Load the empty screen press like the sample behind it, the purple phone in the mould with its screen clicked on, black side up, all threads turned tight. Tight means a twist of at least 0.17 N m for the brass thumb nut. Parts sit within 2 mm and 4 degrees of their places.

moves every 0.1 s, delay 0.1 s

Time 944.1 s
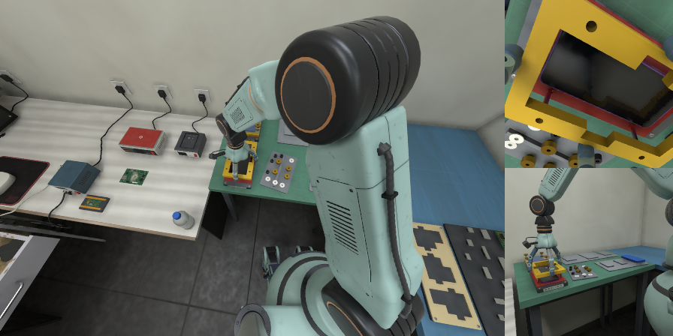C561 R485655339501600501516499599125t500435650i566533648m435534648e521529290

R500502501i480496503
R500503501
R500504500
hold
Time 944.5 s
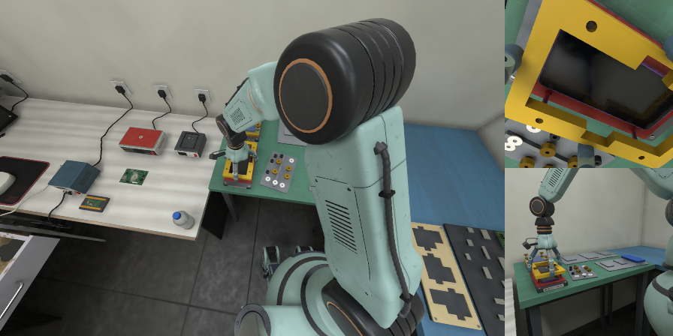C561 R485656340501600501516499599125t500435650i566533648m435534648e521529291

Ri480497503
R500502500500500501500
hold
Rm521496503
R500501500
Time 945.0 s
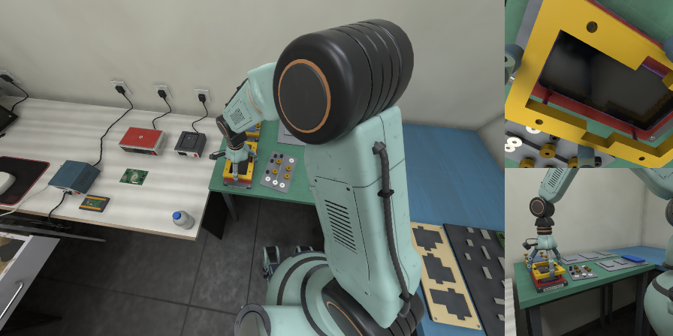C561 R485656340501600501516499599125t500435650i565534648m435534648e521529291

R500499500
R500497500
R500496500
R500495500
hold
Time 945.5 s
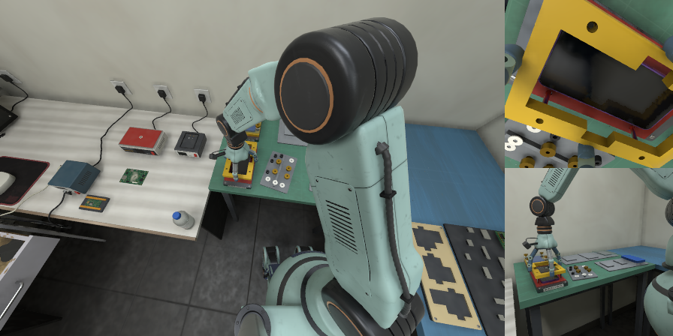C561 R485655339500600501516499599125t500435650i565534648m435534648e521529290

R500500500m521497503
R500502500
R500503500
R500503500
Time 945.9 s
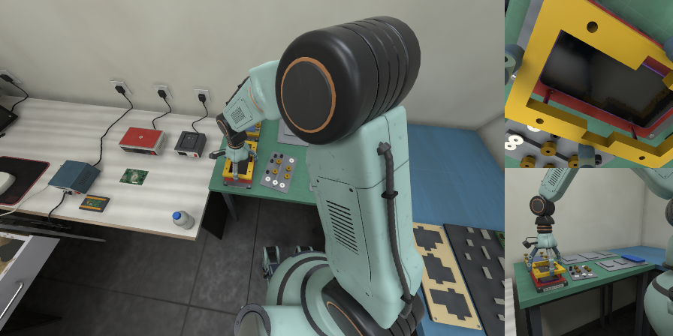C561 R485655339500600501516499599125t500435650i566534648m435534648e521529290

R500504500t500503500
R500503500m521496503
hold
hold
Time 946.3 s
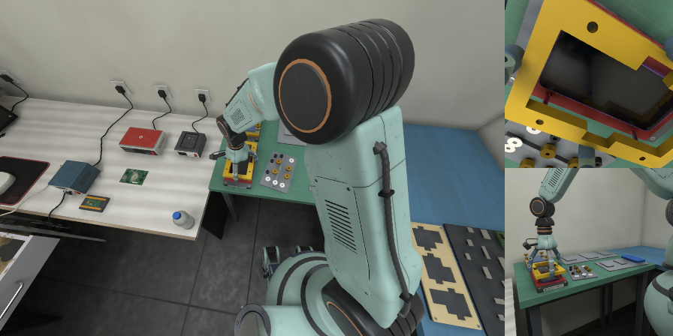C561 R485656339501600501516499599125t500435650i566534648m435534648e521529291

R500499500
R500497500
R500496500
R500496500
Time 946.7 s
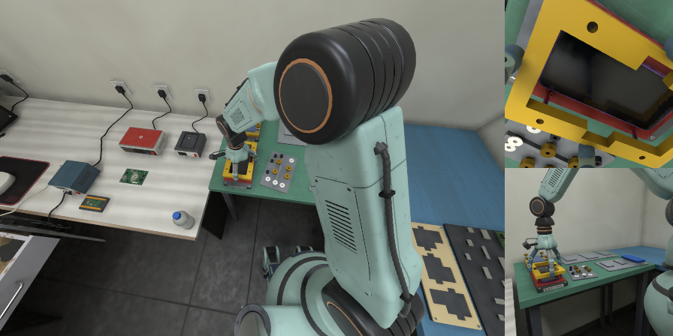C561 R485655339500600501516499599125t500435650i566534648m435534648e521529290

Rm522496503
hold
R500501499
R500502499i479496503
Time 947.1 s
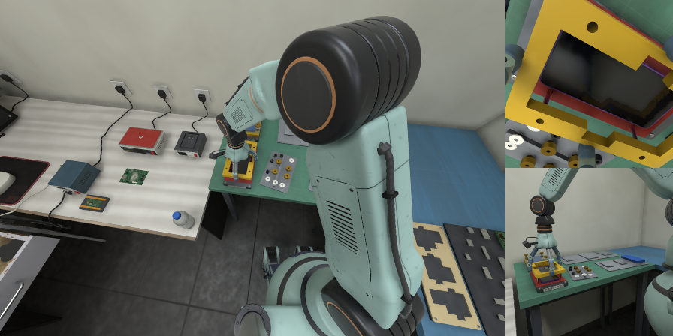C561 R485655339500600501516499599125t500435650i566534648m435534648e521529290

R500504500
R500504501
R500503500
R500501500
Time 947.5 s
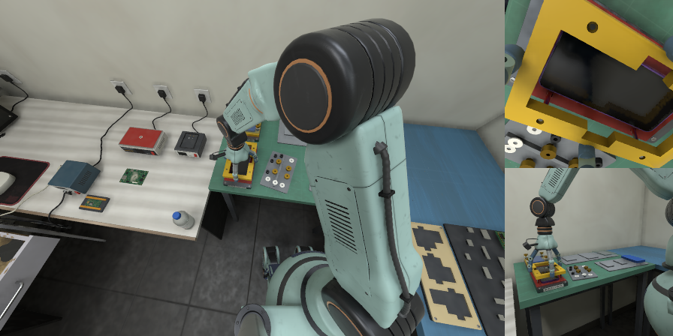C561 R485657339500600501516499599125t500435650i566534648m435534648e521529291

hold
hold
R500502500500501500500i479497503
R500505499
